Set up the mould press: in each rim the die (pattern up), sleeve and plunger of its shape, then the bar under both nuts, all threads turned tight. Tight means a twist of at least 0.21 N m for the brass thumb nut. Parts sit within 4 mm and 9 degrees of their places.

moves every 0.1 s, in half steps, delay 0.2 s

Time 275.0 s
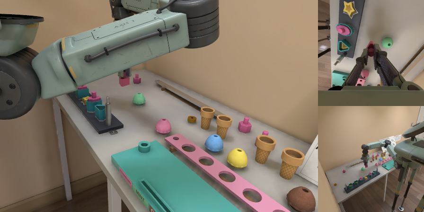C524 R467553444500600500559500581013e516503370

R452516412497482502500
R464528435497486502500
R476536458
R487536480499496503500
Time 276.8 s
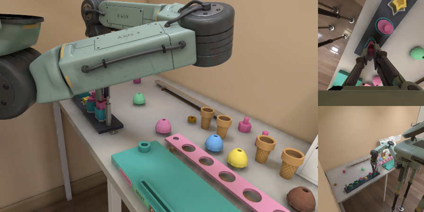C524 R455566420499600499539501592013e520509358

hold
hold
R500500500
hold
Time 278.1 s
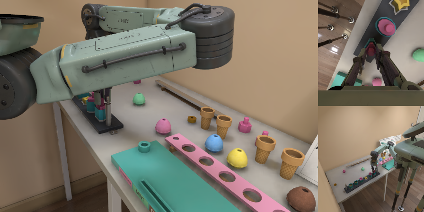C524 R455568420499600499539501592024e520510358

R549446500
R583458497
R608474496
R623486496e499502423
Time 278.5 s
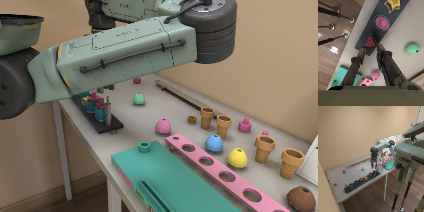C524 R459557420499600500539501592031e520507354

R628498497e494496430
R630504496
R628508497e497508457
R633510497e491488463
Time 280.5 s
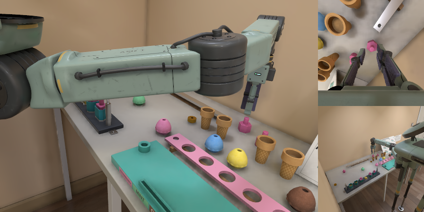C524 R576570417499600499539501592031e523520345

R500500500
hold
hold
hold
R502508499
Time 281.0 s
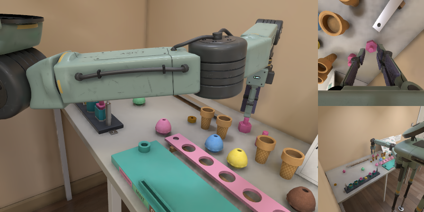C524 R576572417500600499539501592031e523520345

R503518498
R503528498
R502530499
R502522499
R500514500
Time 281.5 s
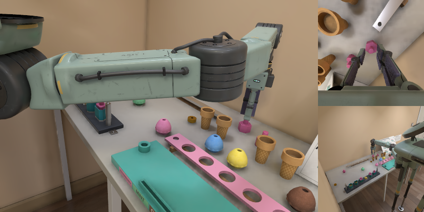C524 R577575417500600499539501592031e523522345

R500508500
hold
R500502500
R500500500500500500468
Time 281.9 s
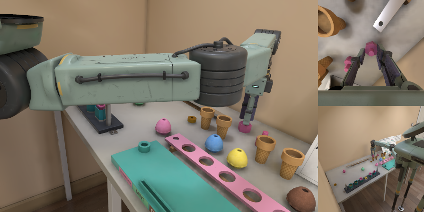C524 R577578417500600499539501592031e523524345

R500502500
hold
hold
hold
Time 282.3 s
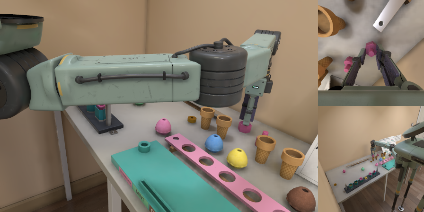C524 R577579417500600499539501592024e523524344

hold
hold
hold
hold
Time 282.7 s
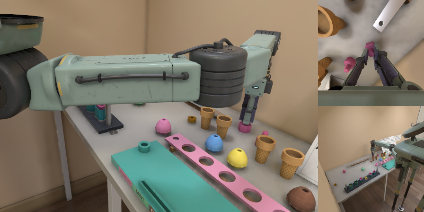C524 R577579417500600499539501592014e524524344

hold
R500486500
R498468501
R490446506
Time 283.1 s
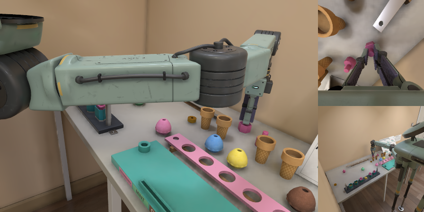C524 R577579417500600499539501592013e524524344

R474430512500502500500
R447424524500504500500
R421430533498504501500
R402442543498506501500
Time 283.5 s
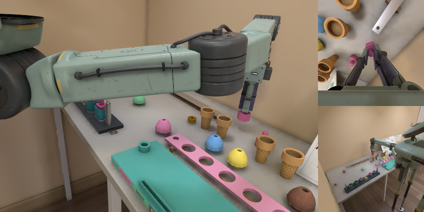C524 R573567418500600500540500592013e523519345

R391456548501506502500
R387472550501506502500
R384480552499506503500
R385486551499508503500
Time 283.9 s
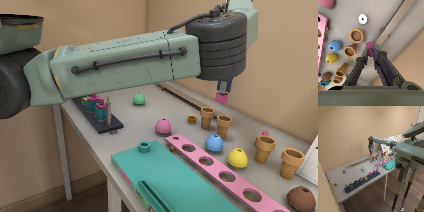C524 R552556428500600500543500590013e522512344

R379490552501508502500
R381494551500506500500
R382496553501506502500
R382498553501508502500
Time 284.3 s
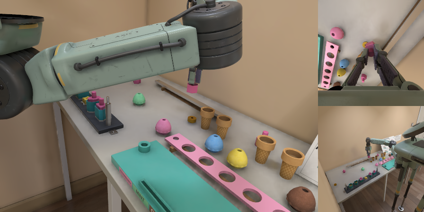C524 R528553438500600499548500588013e521508349

R381500551501508502500
R384500552500506500500
R384500552499506503500
R384500552501506502500
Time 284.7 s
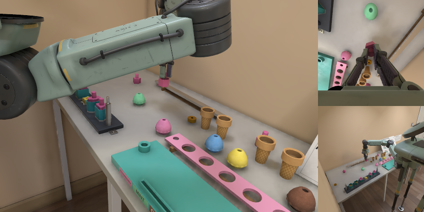C524 R503552449500600499552500585013e519505360

R383500550501506502500
R381500551500506500500
R384498552500508500500
R384498552501508502500
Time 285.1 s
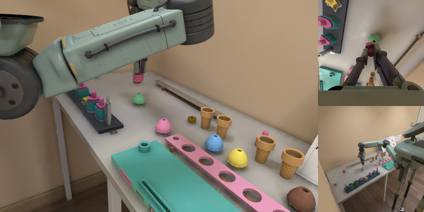C524 R479552460500600499556501583013e514502375

R381500551501508502500
R384500552501506502500
R385500551502506499500
R385498551502506499500
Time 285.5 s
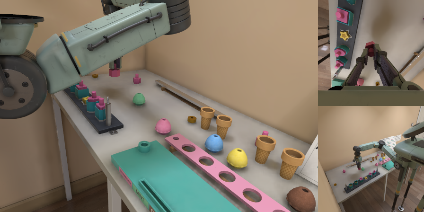C524 R454552471500600499561501580013e504500393

R383500550503506501500
R385502551501506502500
R387504550501508502500
R392510547
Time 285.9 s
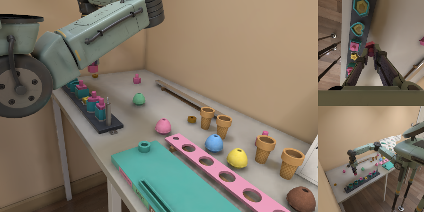C524 R430552481500600499564501577013e489498410

R406518542503506501500
R434530530
R456540520
R482536509500502500500
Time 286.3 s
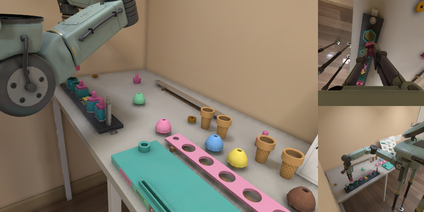C524 R408555491499600499568501574013e470501423

R495526503
R500514500
hold
hold
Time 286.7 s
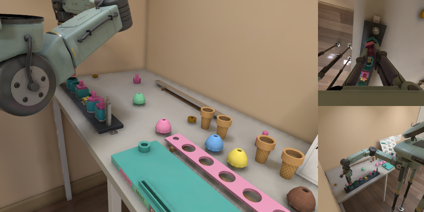C524 R404562492499600499568501573013e466504426

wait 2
R502510499500502500500
R502522499500504500500
R502528499
R500526500
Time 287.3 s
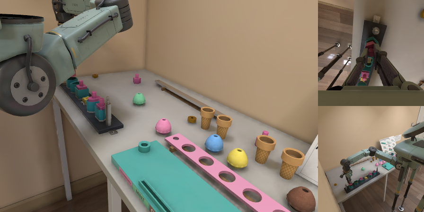C524 R404563492499600499569501573013e466505426

R500524500
R500520500
R500512500
hold
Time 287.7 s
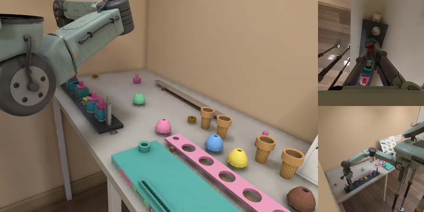C524 R405568492499600499570501572013e467507427

hold
R500500500500500500511
hold
hold
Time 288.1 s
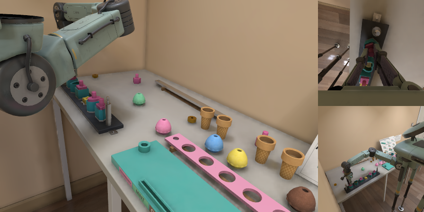C524 R405570492499600499570501572013e467508427

hold
R500498500
R500484500
R502468499500502500538
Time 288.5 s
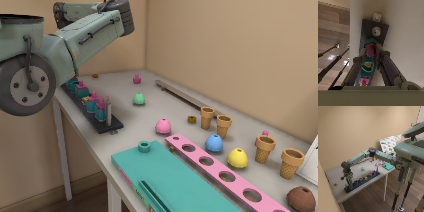C524 R405570492499600499570501572024e467508427

R504452495
R513444487500502500500
R536448468500508500500
R562460445500514500500
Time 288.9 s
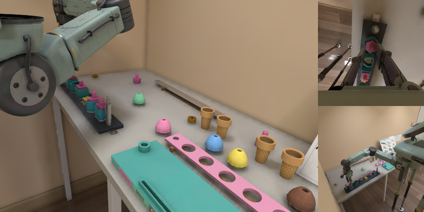C524 R405562491499600499570501571033e467505426

R581474426500516500500e595494440
R592482414500518500500e604508432
R597490410498520501500
R597494410498520501500
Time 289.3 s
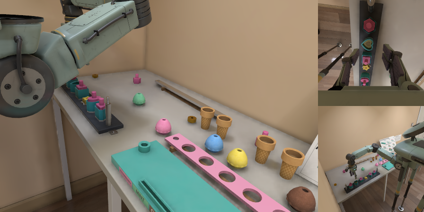C524 R419555479499600500577500564062e480500417

R599498409497522499500
R599502409497522499500
R599504409497522499500
R600506407497520499500
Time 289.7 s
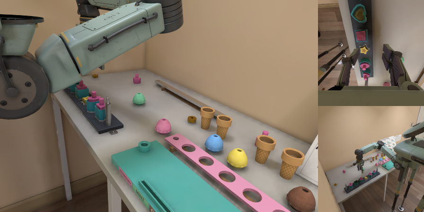C524 R439553460499600500586501552062e500499398

R600506407497520499500
R596506409497520499500
R597506410498522501500
R597506410498520501500e527526370
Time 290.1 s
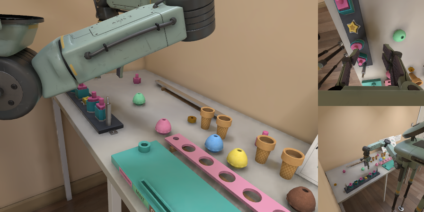C524 R460554441499600500592501538062e514500373

R599506409499520498500e517530369
R599506409499520498500e500516365
R599508409497522499500e488508364
R597506410498522501500
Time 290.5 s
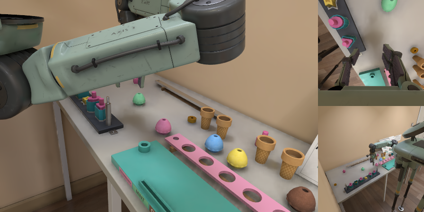C524 R480555422499600501597500524062e519505345

R599506409500520500500
R597506410499520498500
R596506409497520499500
R599506409497522499500
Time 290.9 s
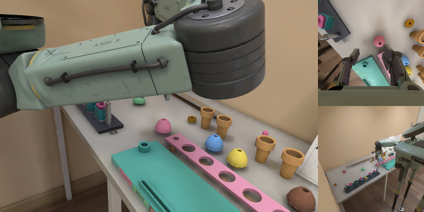C524 R500557403499600501600501509062e516508317

R599506409499522498500e455508422
R597506410499520498500e455500432
R598506408499520498500
R597506410500520500500e461494453
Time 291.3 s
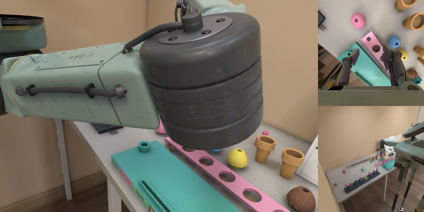C524 R521558384499600501600501494062e507513298

R597506410499520498500e463480464
R596506412499520498500e472486475
R597508410499522498500
R600510411499522498500
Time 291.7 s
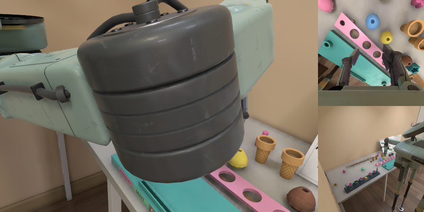C524 R541559365499600501598501479062e499512288

R598510412499520498500
R598512412499520498500
R595516414499520498500
R597522413499520498500
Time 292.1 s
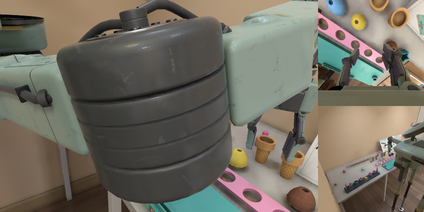C524 R561561346498600501594502465062e497513285

R589528420499518498500
R580534428499516498500
R561540450498512497500
R543544466498508497500
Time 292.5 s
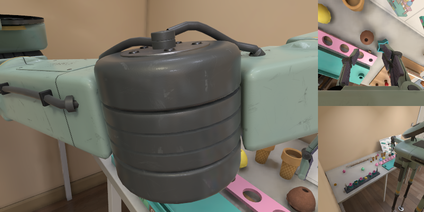C524 R580566328498600501588502452062e500516288

R522538486499504498500
R509528499
R502516503
R499506503499500498500
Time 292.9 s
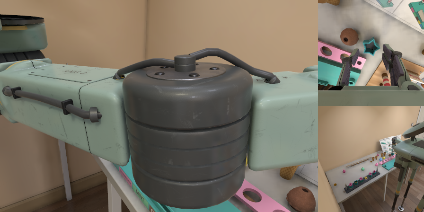C524 R588574322499600501585502447062e504520291

hold
hold
hold
R500508500
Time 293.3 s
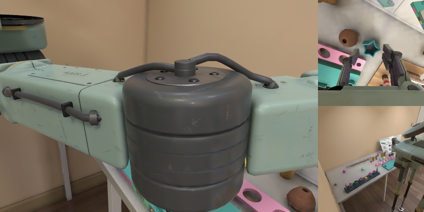C524 R588575322499600500585501447062e504521291

R500518500
R500528500500498500500
R501530502
R500522500
R500514500
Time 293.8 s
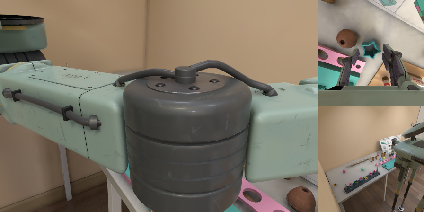C524 R588579322499600500585501448062e503523290

R500506500
R500504500
R500502500500500500460
R500502500500500500460
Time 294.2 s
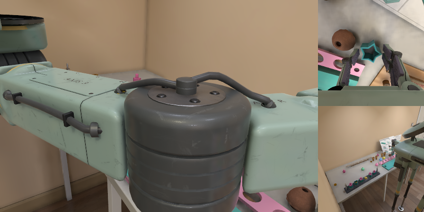C524 R588582322499600500585501448062e504524290

R500502500500500500460
R500502500500500500460
R500500500500500500460
R500500500500500500490
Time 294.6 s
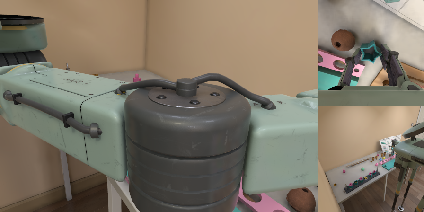C524 R588583322499600500585501448048e504525290

R500500500500500500490
R500500500500500500490
hold
hold
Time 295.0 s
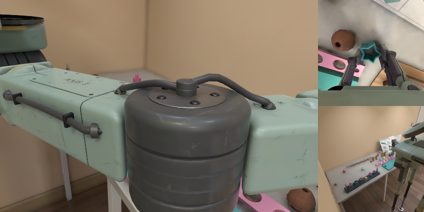C524 R588583322499600500585501448044e504525290

hold
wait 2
R500486500
R500466500
R501438502
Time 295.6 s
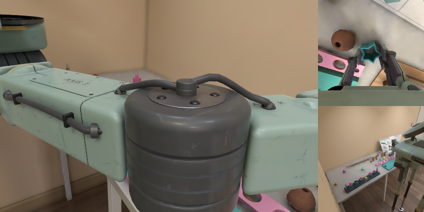C524 R588583322499600500585501448044e504525290

R498418504
R494398506
R488394510500498500500
R477408519500494500500
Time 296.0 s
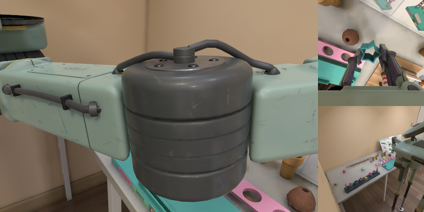C524 R587569322500600500585501448044e503519291

R464432530500492500500
R447466543501488502500
R430488558499484503500
R413500571499482503500
